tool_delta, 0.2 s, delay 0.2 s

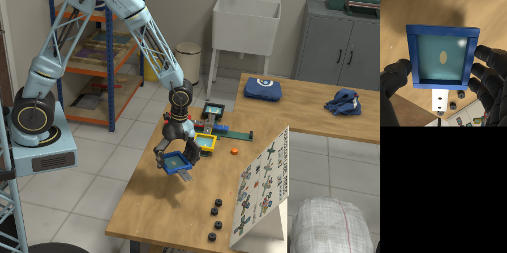R 13 972 1359, -1 100 -1, 88 1 47, 94, tips 0 -63 176, 30 55 178, 0 55 178, -30 55 178. Base. Camera 1117, 4 52 85, 100 -7 0

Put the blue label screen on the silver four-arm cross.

R548595492499500561485t500520500i500488500m500489500r500489500 B500500500
